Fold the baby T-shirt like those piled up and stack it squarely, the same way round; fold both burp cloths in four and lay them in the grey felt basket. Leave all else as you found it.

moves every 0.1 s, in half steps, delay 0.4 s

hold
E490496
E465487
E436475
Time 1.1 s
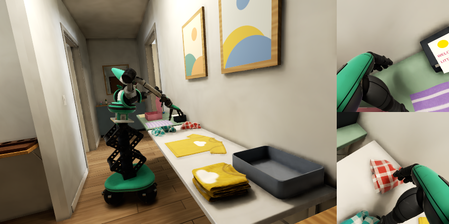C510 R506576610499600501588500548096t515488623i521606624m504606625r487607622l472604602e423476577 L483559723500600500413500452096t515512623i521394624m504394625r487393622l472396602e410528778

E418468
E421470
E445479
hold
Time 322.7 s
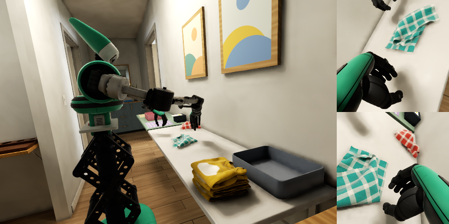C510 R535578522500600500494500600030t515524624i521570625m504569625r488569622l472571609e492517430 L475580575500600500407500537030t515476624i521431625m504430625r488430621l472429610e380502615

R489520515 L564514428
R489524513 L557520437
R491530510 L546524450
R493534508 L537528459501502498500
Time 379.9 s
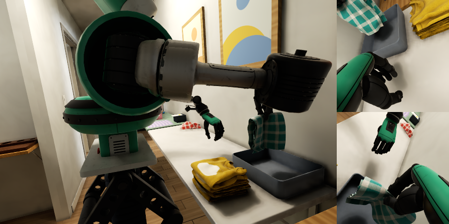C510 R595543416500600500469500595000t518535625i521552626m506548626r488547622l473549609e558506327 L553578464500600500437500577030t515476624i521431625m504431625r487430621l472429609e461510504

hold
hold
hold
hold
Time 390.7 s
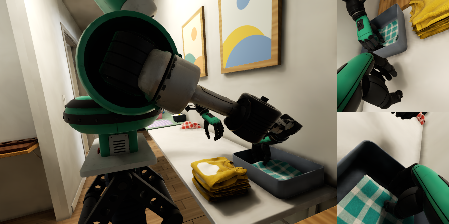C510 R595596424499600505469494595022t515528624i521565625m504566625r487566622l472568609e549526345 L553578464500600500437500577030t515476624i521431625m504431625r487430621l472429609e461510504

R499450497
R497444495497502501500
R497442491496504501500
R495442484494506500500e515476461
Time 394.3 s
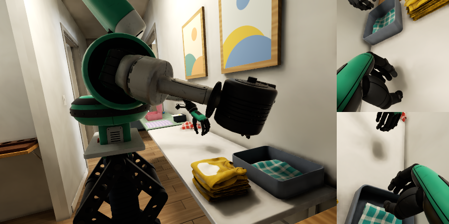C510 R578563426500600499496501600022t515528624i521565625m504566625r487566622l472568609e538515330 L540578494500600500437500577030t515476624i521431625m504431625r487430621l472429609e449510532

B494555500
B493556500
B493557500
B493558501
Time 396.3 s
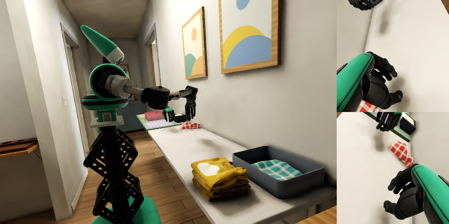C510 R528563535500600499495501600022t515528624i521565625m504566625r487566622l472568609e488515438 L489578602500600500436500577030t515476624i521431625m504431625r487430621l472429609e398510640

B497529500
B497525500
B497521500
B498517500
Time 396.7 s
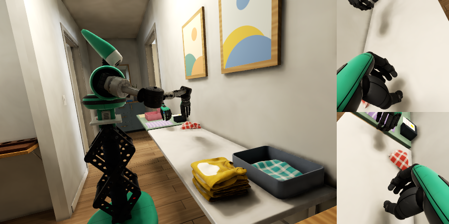C510 R521562550500600499495501600022t515528624i521565625m504566625r487566622l472568609e481515454 L482578618500600500436500577030t515476624i521431625m504431625r487430621l472429609e391510655

B499513500
B499508500
B499504500
hold
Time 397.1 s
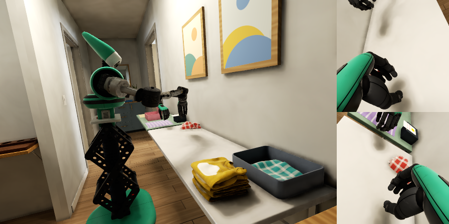C510 R516563559500600499495501600022t515528624i521565625m504566625r487566622l472568609e476515464 L477578627500600500436500577030t515476624i521431625m504431625r487430621l472429609e386510666

hold
hold
hold
hold
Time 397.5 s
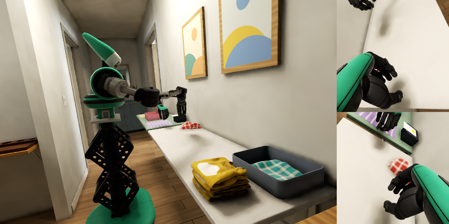C510 R515563562500600499495501600022t515528624i521565625m504566625r487566622l472568609e474515468 L476578630500600500436500577030t515476624i521431625m504431625r487430621l472429609e384510669

R500502513500502500500t500493500i500506500m500506500r500507500l500506500
R502508526500506500500t500490500i500509500m500509500r500510500l500509500
R505514542500510500500t500492500
R506518553501512498500
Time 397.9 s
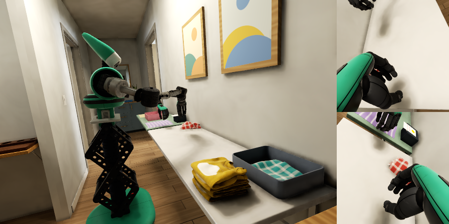C510 R515563562500600499495501600022t515528624i521565625m504566625r487566622l472568609e474515468 L476578630500600500436500577030t515476624i521431625m504431625r487430621l472429609e384510669

R506520557503512499500
R505524554503512499500
R506526553501510498500
R506528551501510498500
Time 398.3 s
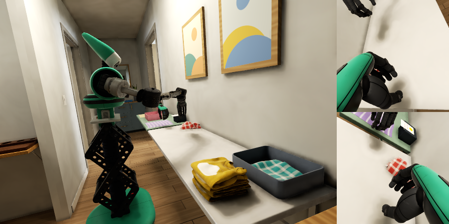C510 R516565569500600499500501600039t515520624i521574625m504574625r487575622l472577609e475517472 L476578630500600500436500577030t515476624i521431625m504431625r487430621l472429609e384510669

R506528551501508498500
R507530549500506500500
R508530547
R508532547501502498500
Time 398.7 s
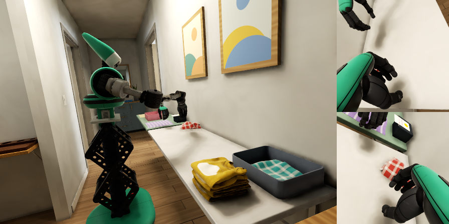C510 R517570581500600500509500600040t515519624i521574625m504575625r487575622l472577609e477519482 L476578630500600500436500577030t515476624i521431625m504431625r487430621l472429609e384510669

R508534547
R508536547
R508540547
R507542542
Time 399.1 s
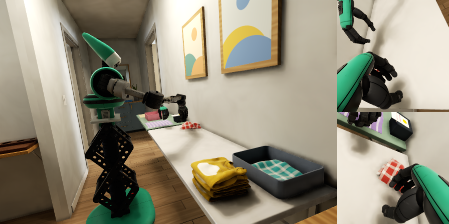C510 R519577591499600500513500599040t515519624i521574625m504575625r487575622l472577609e477522494 L476578630500600500436500577030t515476624i521431625m504431625r487430621l472429609e384510669

R505546529
R505548516
R504542508
R501532504
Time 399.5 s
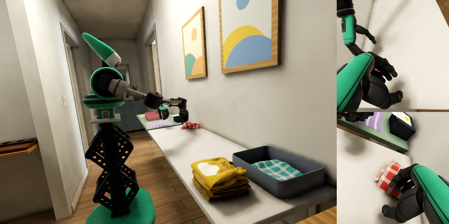C510 R521586602500600500513500599040t515519624i521574625m504575625r487575622l472577609e474523507 L476578630500600500436500577030t515476624i521431625m504431625r487430621l472429609e384510669

R500518500
hold
R500498500
hold
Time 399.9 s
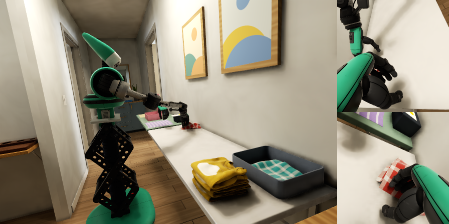C510 R521595605500600500513500599040t515519624i521574625m504575625r487575622l472577609e470525518 L476578630500600500436500577030t515476624i521431625m504431625r487430621l472429609e384510669

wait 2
R500506500
R501512498
R501514498
R501512498
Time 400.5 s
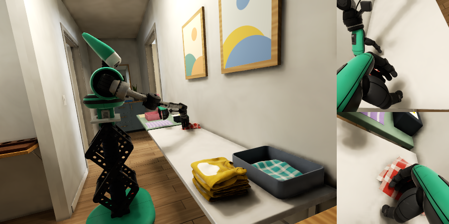C510 R521597605500600500513500599040t515519624i521574625m504575625r487575622l472577609e470526519 L476578630500600500436500577030t515476624i521431625m504431625r487430621l472429609e384510669

R500508500
hold
hold
hold
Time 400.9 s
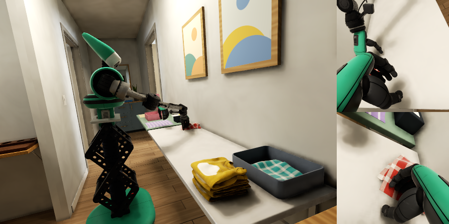C510 R521599605500600500513500599040t515519624i521574625m504575625r487575622l472577609e469526520 L476578630500600500436500577030t515476624i521431625m504431625r487430621l472429609e384510669

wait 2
R498502499
hold
R500504500
R500504500
R500506500
Ri500501501
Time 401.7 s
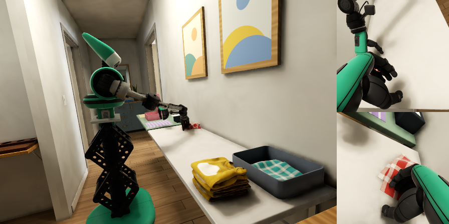C510 R521600605500600500513500599040t515519624i521574625m504575625r487575622l472577609e468527521 L476578630500600500436500577030t515476624i521431625m504431625r487430621l472429609e384510669

hold
Ri500502501
hold
Ri501503500
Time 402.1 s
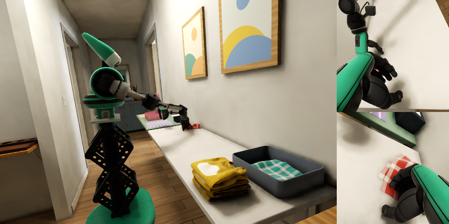C510 R521601605500600500513500599039t515519624i521574625m504574625r487575622l472577609e468527522 L476578630500600500436500577030t515476624i521431625m504431625r487430621l472429609e384510669

R499506496
R498504493i501504500
R495504490i500503501
R492506487i500502501
R489506482
R488506479
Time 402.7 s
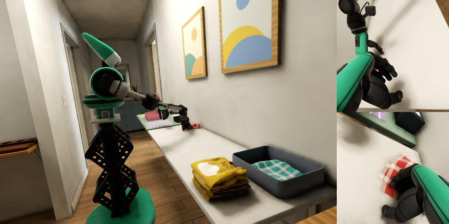C510 R521601605500600501513499599040t515519624i521574625m504574625r487575622l472577609e468527521 L476578630500600500436500577030t515476624i521431625m504431625r487430621l472429609e384510669

R491506478i500498500
R490506480i500497500
R490506480i500496499
R490506480i500496499
